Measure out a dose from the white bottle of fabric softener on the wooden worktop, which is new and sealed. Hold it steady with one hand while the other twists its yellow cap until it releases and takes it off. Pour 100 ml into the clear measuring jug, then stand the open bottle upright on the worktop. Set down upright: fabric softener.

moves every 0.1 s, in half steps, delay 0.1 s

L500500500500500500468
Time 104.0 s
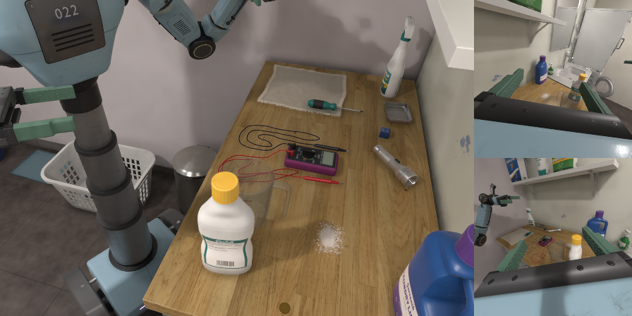C543 R432575362593507536536487408110e341629368 L523566466528507404404508473110e463622532

R508516498501502502500 L494502487504504499500
R519538492504504505500 L483506465508510498500
R526554488506504507500 L473510445513518494500
R528558489506504507500 L465510431517522493500
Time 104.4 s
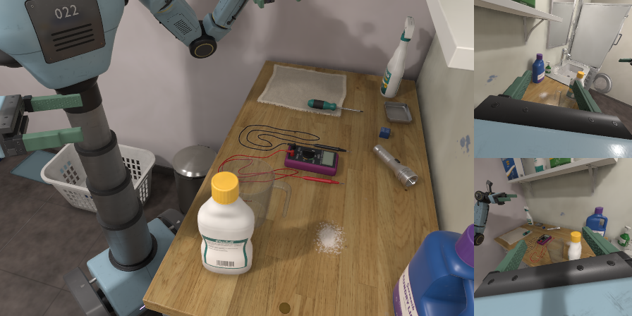C543 R435580361594509534535489407110e341630369 L520567461523510403403511478078e465621533

R527558492504506505500 L458510425520524490500
R525558494502508508500 L457510425524526489500
R525558494502508508500 L457508427524524489500
R525558494504508507500e505514532 L456508430524524489500
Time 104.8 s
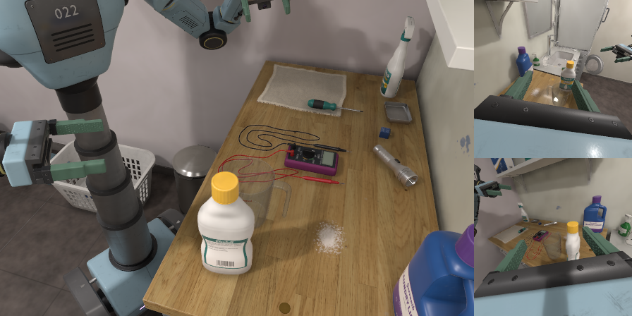C543 R441594359594513530531494405110e341633375 L511569445506526404402520499078e474614534

R526558496504508507500 L456508432525522486500
R527558498502510508500 L458508436527520486500
R522554497502510506500 L461506441526518488500
R518546499502508506500 L467506447522516491500e562376504
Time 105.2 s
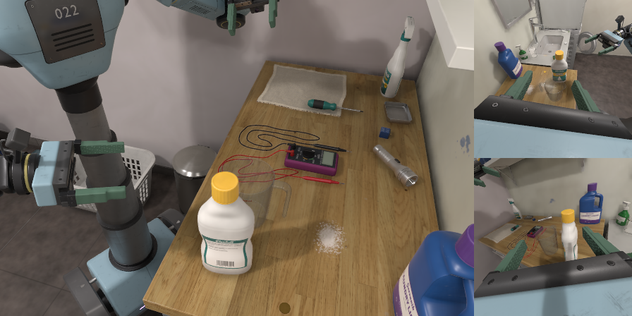C543 R447606359596517524525497403110e342635382 L502571430494544411406528520078e490598535

R518540499501508504500 L470506450520514492500e552352507
R515530500501506502500 L478504463515510495500e536374495
R508520500501504502500 L487502477510506497500e520424490
R506512500501504502500 L493500485506504498500e515476481
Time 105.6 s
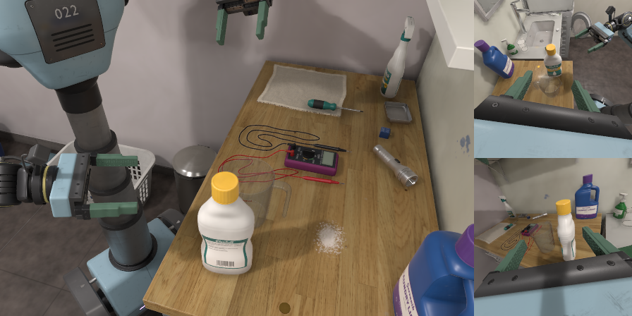C543 R450614358596519519520499402110e342637386 L496573421490557419409528532078e501570536

R506512500 L496502487506504498500e519522471
R506512500501502502500 L493502483506504498500
R506512498501502502500 L492502481506504498500
R506512498 L493502483506504498500
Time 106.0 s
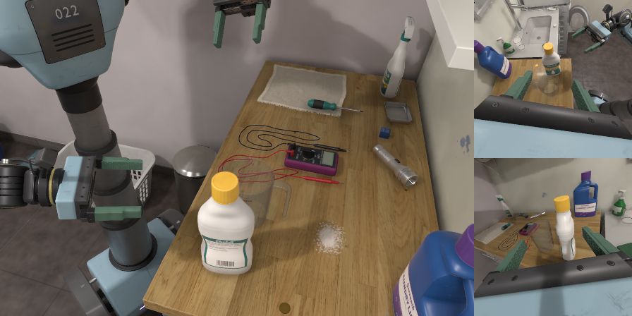C543 R451617358596520518518499402110e343638388 L495573417488561422411528535078e505571529

R506512500500504500500 L492502486506504498500
R506510500 L492502486506502498500
R508516500501504502500 L489504476510504497500
R518536497501508502500 L476510449520512496500
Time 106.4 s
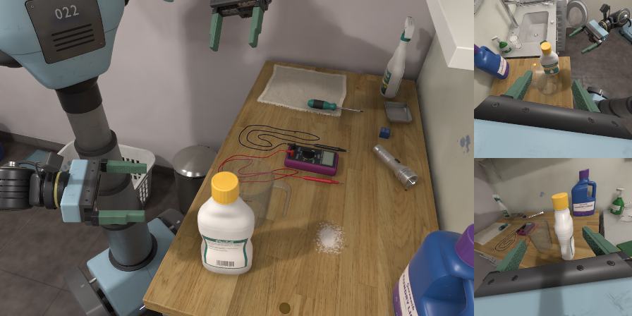C543 R453620358597521515516500401110e344638389 L493574414487565425412527539078e509576520

R526552496501514502500 L462514424528516496500
R529556493501516502500 L455516413531518493500
R529554493500514500500 L452518416531518491500
R529554498500514500500e522504537 L450518419528518489500
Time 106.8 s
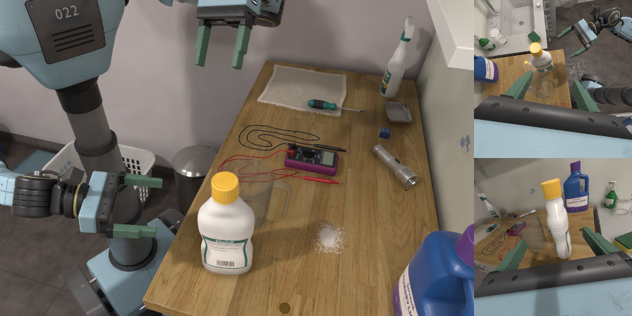C543 R459631357597522506506500400110e346639395 L485577398481580442419521555078e515579490

R528556496500516500500 L451518421527516486500
R527556494499516498500 L454518424528516483500
R523548493499514498500 L457516427525514480500e469444397
R511526497 L466514435522512477500e468432416
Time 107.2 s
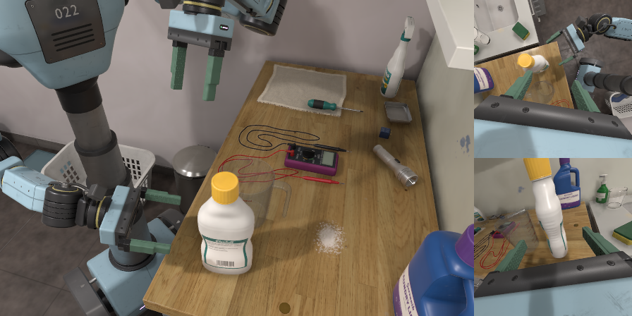C543 R465643356598521495495500400110e350640402 L475582380485592464429515569078e510572460

L477510444520510477500e466434429
L484506453515506479500e463448438
L492502465510518478500e471452459
L497502484504556478500e487462483
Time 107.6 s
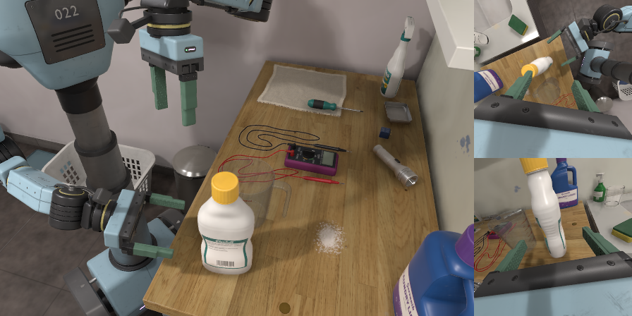C543 R466645356598521493493500400110e352640404 L470584368499598478437516576078e502559443

L501500496500588479500
L502500501501602481500
L500500500502604479500
L500500500502604479500
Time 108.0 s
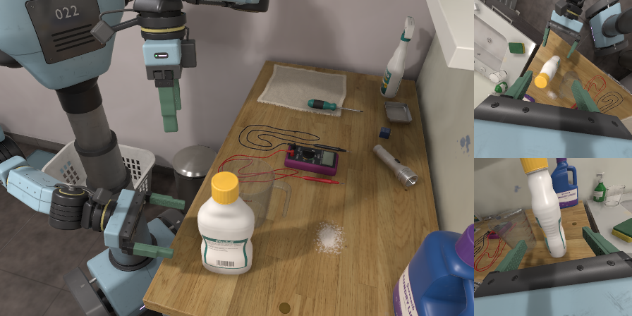C543 R466645356598521493493500400110e352640404 L470584367501598479500521598078e501553441

L498498501502606479500
L500498500502606479500
L500500500502606479500
L500502500502606479500
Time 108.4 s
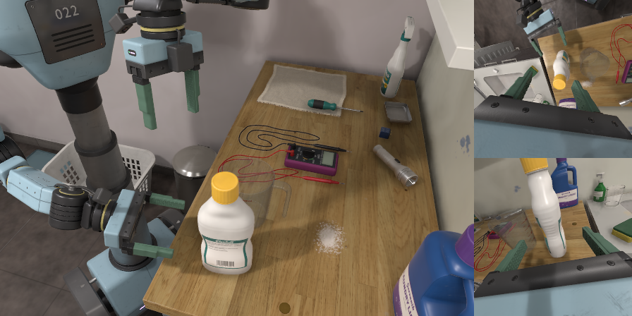C543 R466645356598521493493500400110e352640404 L470583367501598479574513566078e501552441

L500502500502600479500
L500500500501584481500
L500500500502564487500
L500500500502534493500
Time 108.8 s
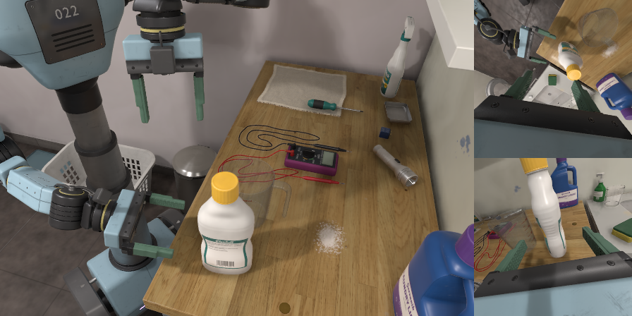C543 R466645356598521493493500400110e352640404 L470584367501598479600499504078e501552441

hold
hold
R516510504500500500496
R535522504
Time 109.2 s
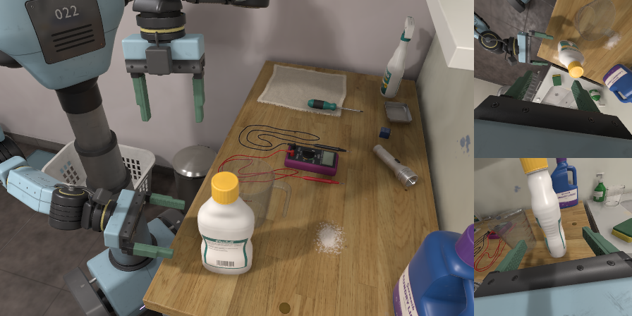C543 R466645356598521493493500400110e352640404 L470584367501598480600497494078e501551441

R553522503500502500500
R563520500
R568518496
R565514495500500500496
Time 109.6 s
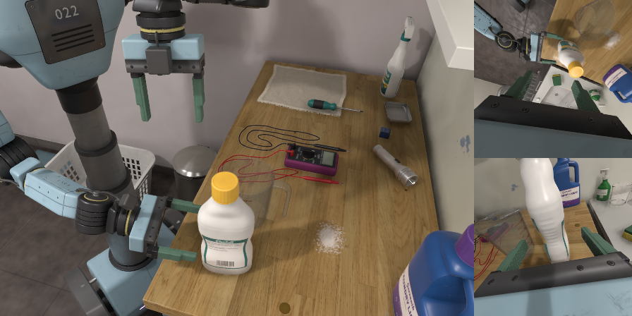C543 R478650357598520492492500400106e360639402 L470584367501598480600497495078e501551441

R557512495
R547510496501500502496
R535508498
R525506499500500500497
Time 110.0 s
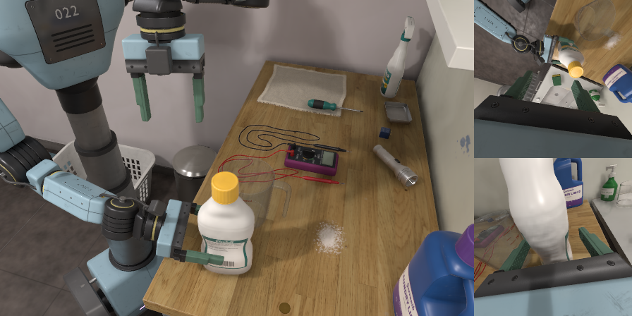C543 R490652356598521493492500400098e371636397 L470584367501598480600497495078e501551441

R515504500
hold
hold
R498500499500500500496
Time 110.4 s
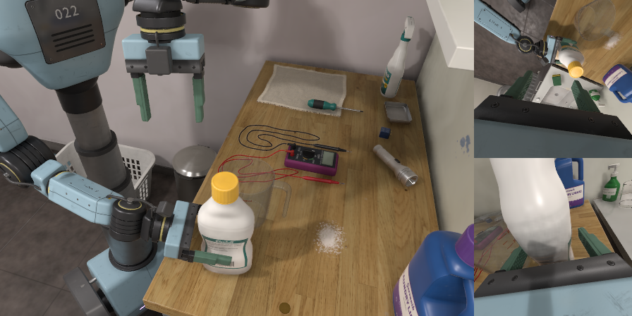C543 R493653355598521493492500400095e375635396 L470584367501598480600497495078e501551441

hold
R500500500500500500496
R500500500
R500500500500500500496
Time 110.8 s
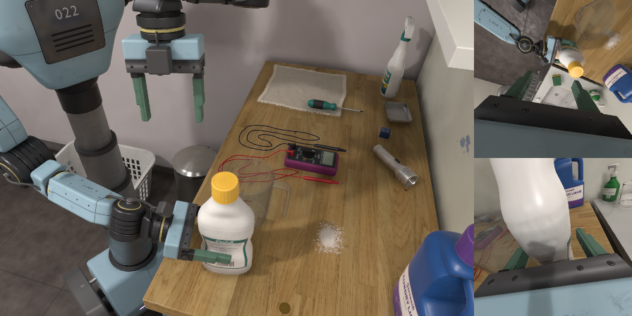C543 R493653355598521493492500400087e374635396 L470584367501598480600497495078e501551441

hold
R500500500500500500496
hold
R500500500500500500496
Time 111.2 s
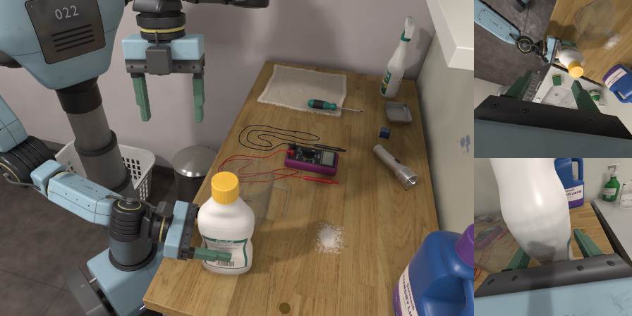C543 R493653355598521493492500400079e374635396 L470584367501598480600497495078e501551441

hold
R500500500500500500496
hold
R500500500500500500496
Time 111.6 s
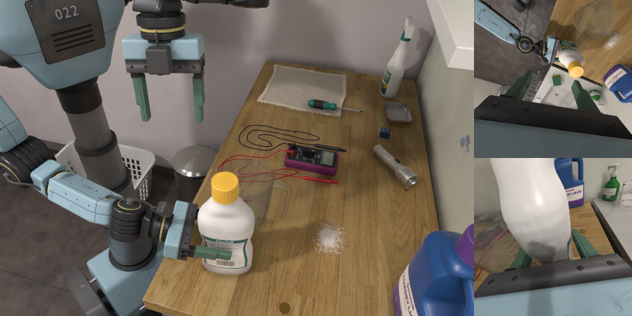C543 R493653355598521493492500400071e374635396 L470584367501598480600497495078e501551441

hold
R500500500500500500496
hold
R500500500500500500496
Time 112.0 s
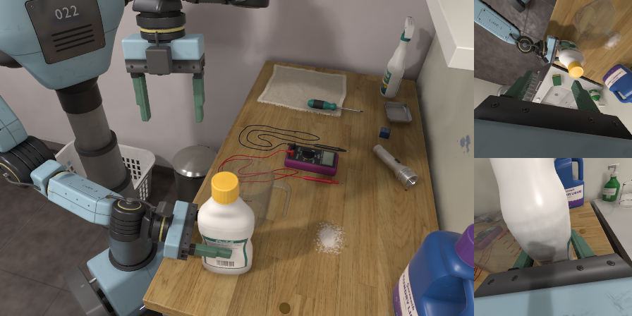C543 R493653355598521493492500400063e374635396 L470584367501598480600497495078e501551441

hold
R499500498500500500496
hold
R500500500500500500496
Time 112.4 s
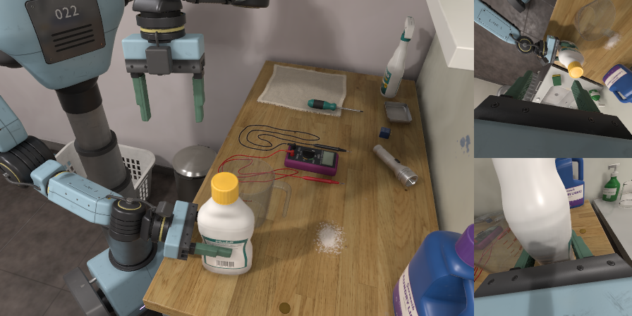C543 R493653355598521493493500400059e374635396 L470584367501598480600497495078e501551441

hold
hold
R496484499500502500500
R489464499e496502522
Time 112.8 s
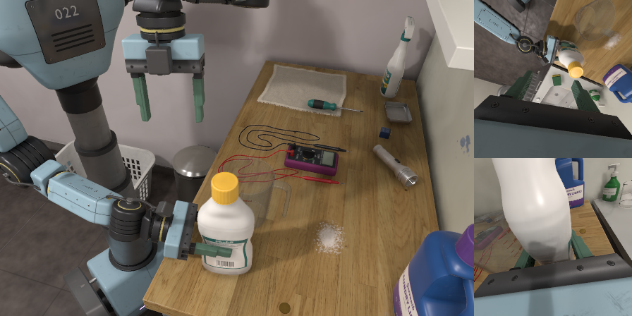C543 R493653355598521493492500400059e374635396 L470584367501598480600497495078e501551441

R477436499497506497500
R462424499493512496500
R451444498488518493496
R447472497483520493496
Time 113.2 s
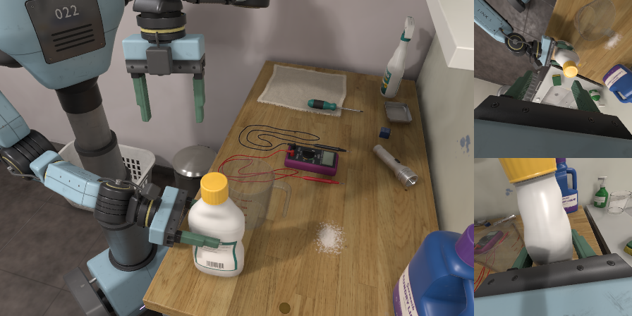C543 R486641355597520485485496401066e372636404 L470584367501598480600498495078e501551441

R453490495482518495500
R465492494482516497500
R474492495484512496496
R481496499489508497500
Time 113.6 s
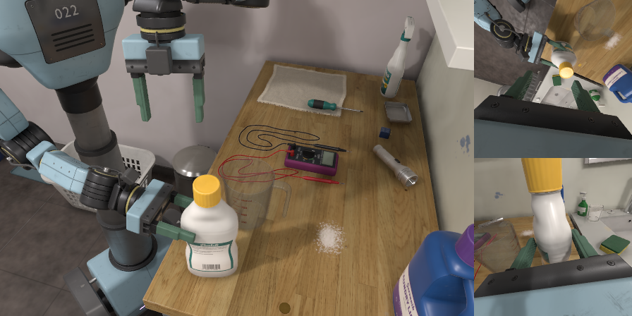C543 R477639354594515470472484405069e366638414 L470584367501598480600498495078e501551441

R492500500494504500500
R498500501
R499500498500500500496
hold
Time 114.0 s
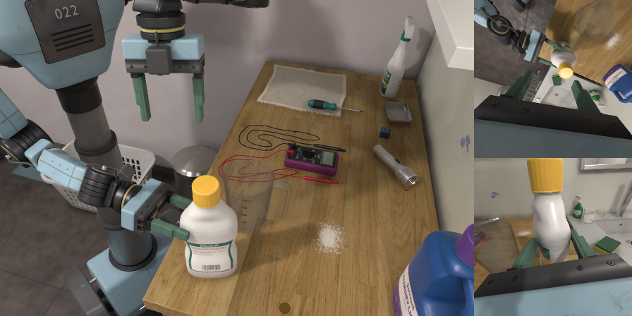C543 R475638354594513467470481406066e364638416 L470584367501598480600497495078e501551441

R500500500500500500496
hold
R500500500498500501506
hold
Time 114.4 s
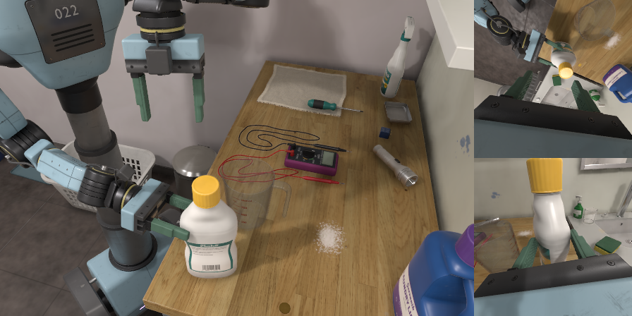C543 R475638354594513468470481406064e364638416 L470584367501598480600497495078e501551441

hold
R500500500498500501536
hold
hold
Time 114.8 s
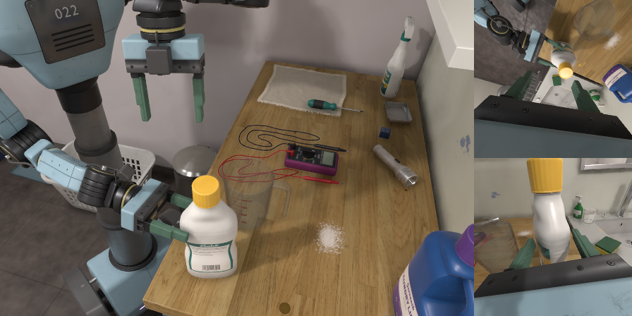C543 R475638354594513468470481406080e364638416 L470584367501598480600497495078e501551441

hold
hold
hold
R504508501504496499500
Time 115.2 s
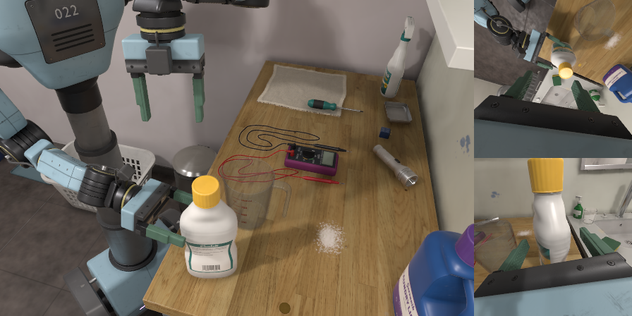C543 R475638354594513468470480407100e364638416 L470584367501598480600497495078e501551441

R511522501509486502500
R515534502514476504500
R517540501516472504500
R521542500516472504500
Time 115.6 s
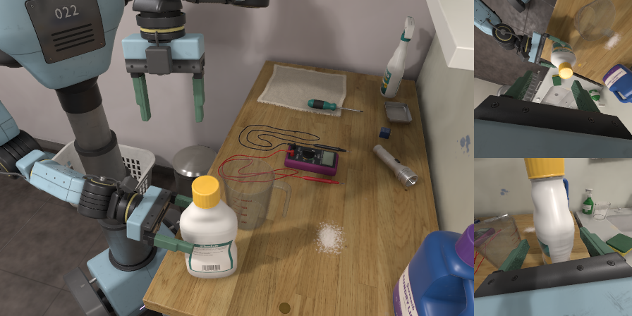C543 R478644354597517481483488402100e362639407 L470584367501598480600497495078e501551441

R529540498516472506500
R532534495514478504500
R527526494509484503500
R520516496505490503500
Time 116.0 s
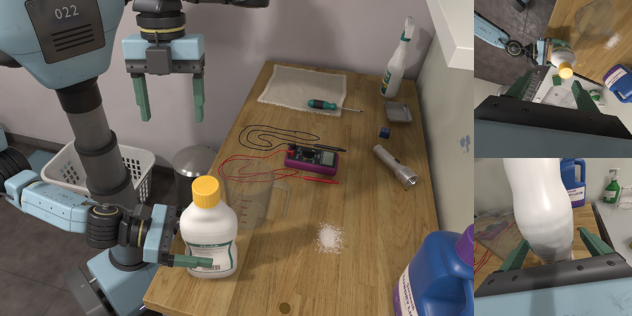C543 R484652353598520500501498400100e363636388 L470584367501598480600497495078e501551441

hold
hold
hold
R500500500500500500496
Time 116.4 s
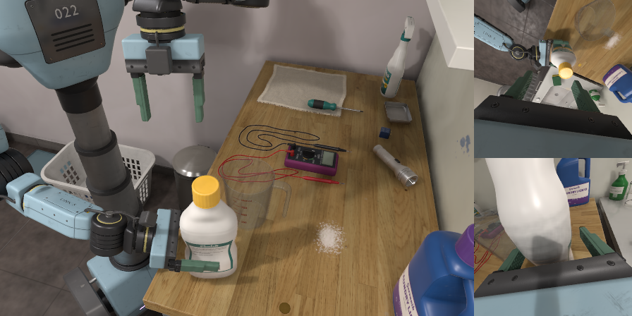C543 R486653353598521504504500400100e366635385 L470584367501598480600497495078e501551441

hold
R500500500500500500496
hold
R500500500500500500496
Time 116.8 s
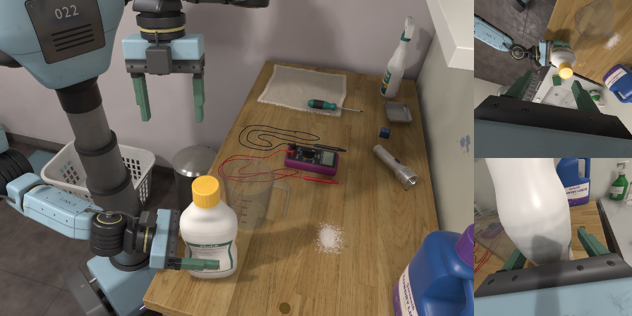C543 R486653353598521504504500400092e366635385 L470584367501598480600497495078e501551441

hold
R500500500500500500496
hold
R500500500500500500496
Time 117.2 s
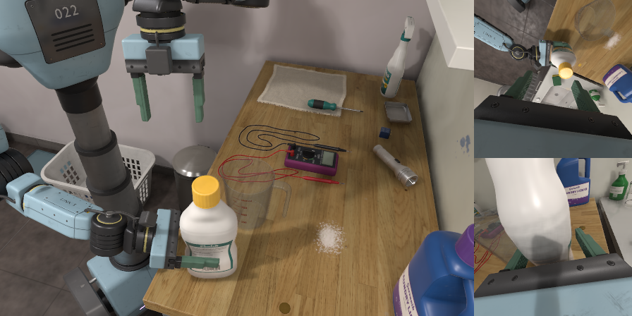C543 R486653353598521504504500400084e366635385 L470584367501598480600497495078e501551441

hold
R500500500500500500496
hold
R500500500500500500496
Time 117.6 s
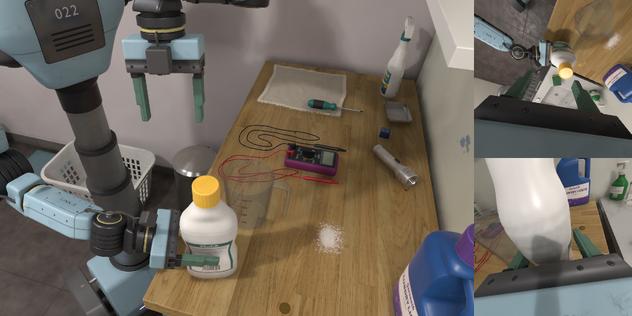C543 R486653353598521504504500400076e366635385 L470584367501598480600497495078e501551441

hold
R500500500500500500496
hold
R500500500500500500496
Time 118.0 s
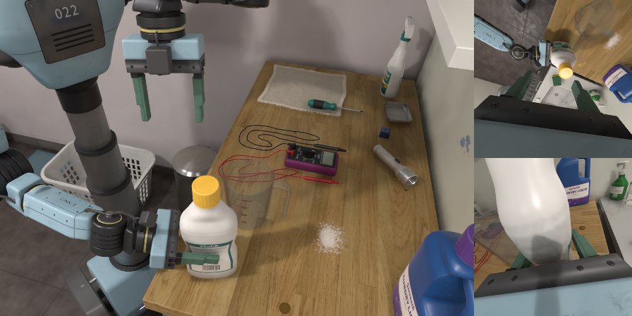C543 R486653353598521504504500400068e366635385 L470584367501598480600497495078e501551441

hold
R500500500500500500496
hold
R500500500500500500496
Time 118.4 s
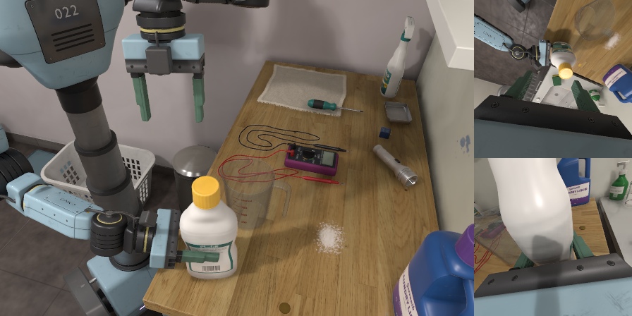C543 R486653353598521504504500400060e366635385 L470584367501598480600497495078e501551441

hold
hold
hold
R500500500500500500496
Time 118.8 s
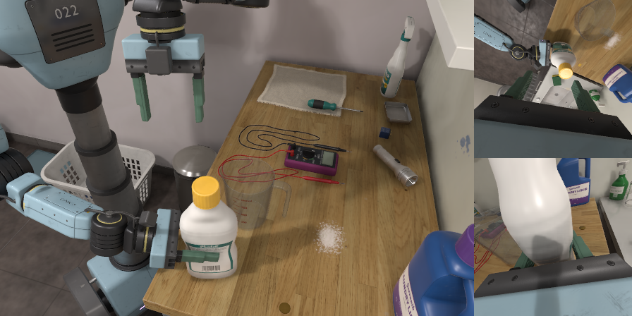C543 R486653353598521504504500400059e366635385 L470584367501598480600497495078e501551441

hold
R500500500500500500505
hold
hold
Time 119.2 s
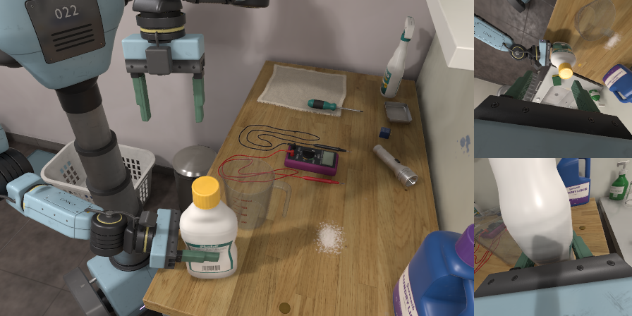C543 R486653353598521504504500400059e366635385 L470584367501598480600497495078e501551441

R496486501
R490468503499502498500
R486442502499506496500e484508517
R480432504497512497500
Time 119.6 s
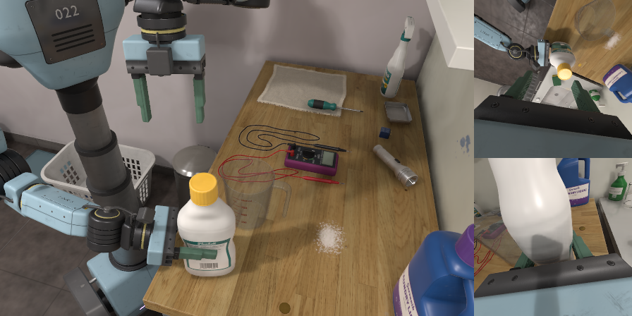C543 R484650353598522503503500400059e364635386 L470584367501598480600498495078e501551441

R476444505493520496500
R478462503488526495500
R480476502486526494500
R482482501485524492500
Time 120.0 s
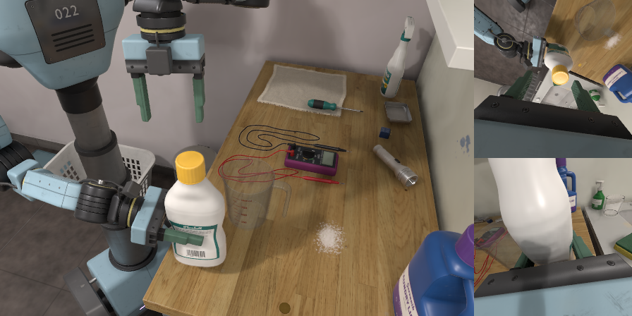C543 R479641354597520486487493401059e361638397 L470584367501598480600498495078e501551441

R484486501486520494500
R487486500486514496500
R492488500489510497500
R494492500493508498500
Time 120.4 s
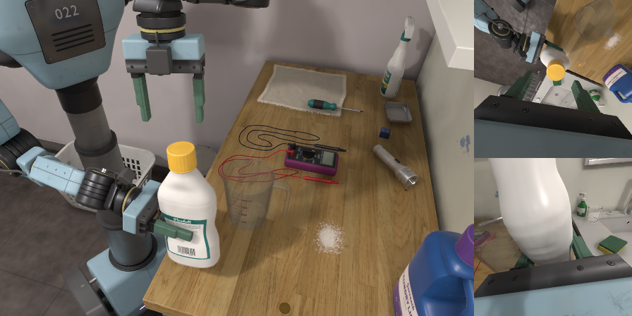C543 R476639354594515471473483405059e361639409 L470584367501598480600498495078e501551441

R496494501495506497500
hold
hold
hold
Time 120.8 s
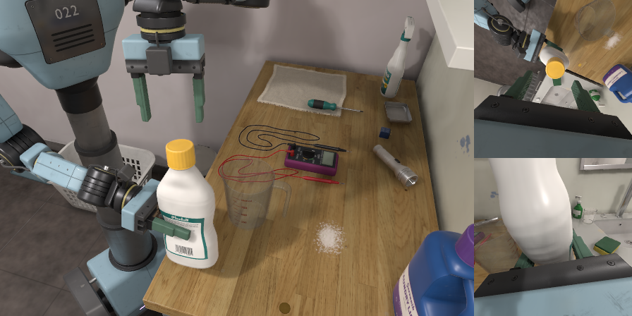C543 R475638354593513467470480407059e361639413 L470584367501598480600498495078e501551441

L503518497499502498500
L506536492499506498500
L507550488500508500500
L506556486500506500500
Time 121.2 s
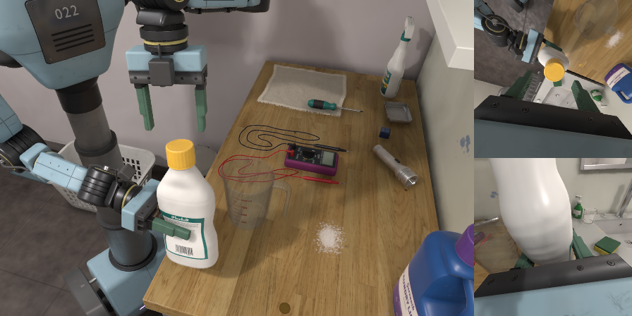C543 R475638354594513467470481407059e361639412 L471589365502598480600497492078e501553441

L503554489
L500546492
L498536494
L501526496
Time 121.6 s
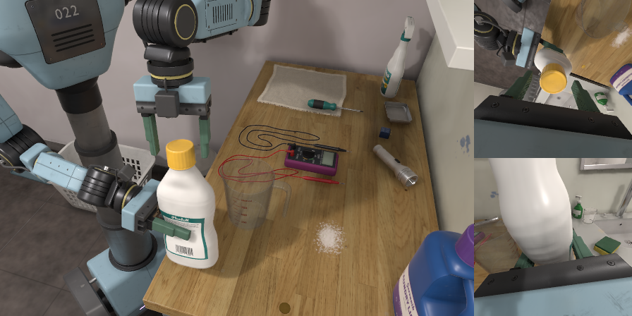C543 R475638354594513467470481407059e362639412 L472600363501598480599497490078e501559440

L499514498
hold
hold
L501498502499502498494
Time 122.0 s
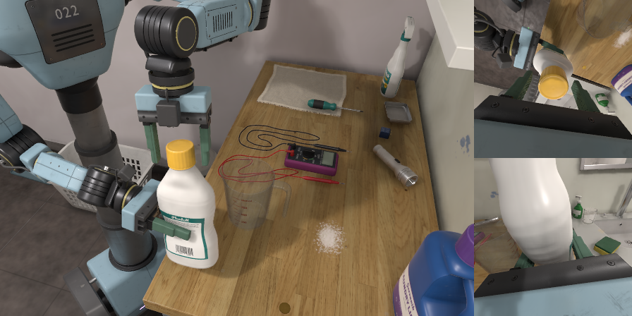C543 R475638354594513467470481407059e362639412 L472603362501598480599497490078e501561440

hold
L500498500500500500494
hold
L498500501500500500494
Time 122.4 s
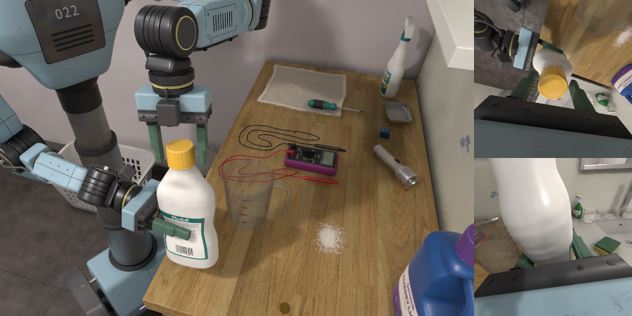C543 R475638354594513467470481407059e362639412 L472603362502598480599496489067e501561440

hold
L499500502500500500494
hold
L498498501500500500494
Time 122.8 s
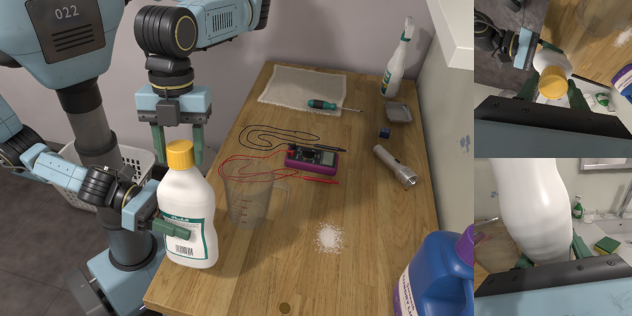C543 R475638354594513467470481407059e362639412 L472603362502598480599496489055e501561440

hold
L500500500500500500494
hold
L499500502498500501494
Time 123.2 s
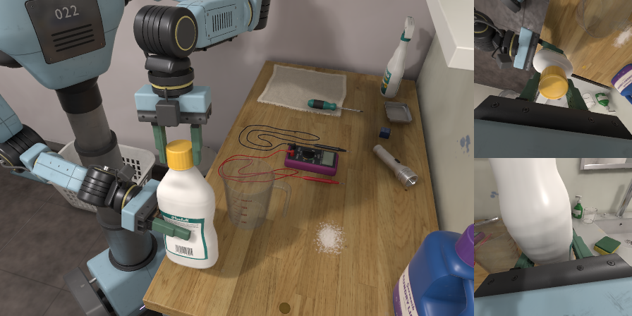C543 R475638354593513467470481407059e362639412 L472603362502598480599496489048e500561440

hold
hold
hold
L500498500499480504500
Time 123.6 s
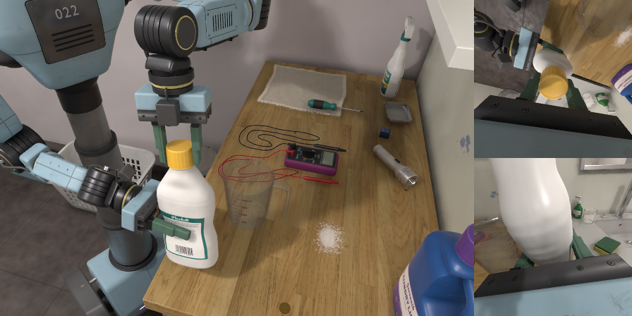C543 R475638354594513467470480407059e361639412 L472603362502598479599496489048e501561440

L500498500500458508500
L500498500500440513500
L498500501498426515500
L498500501498410520500
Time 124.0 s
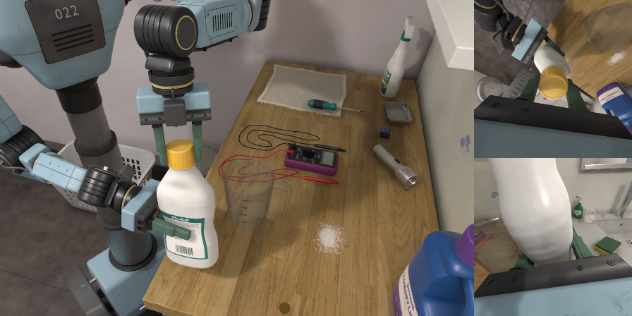C543 R475638354594513468470481406059e361639412 L472603362502598480597503524048e500562440

L498498501498398521500
L498498501498394521500e498518501
L496498501496394522500
L496500501497394524500
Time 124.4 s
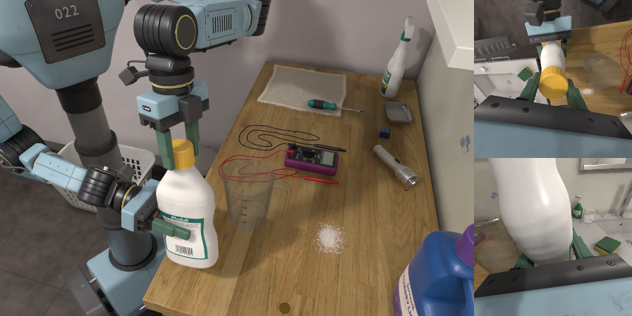C543 R475638354594513467470481407059e361639412 L472603362502598480551516584048e500564440

L498498501497394524500
L498498499497394524500
L498498499497394524500
L496498499497394524500
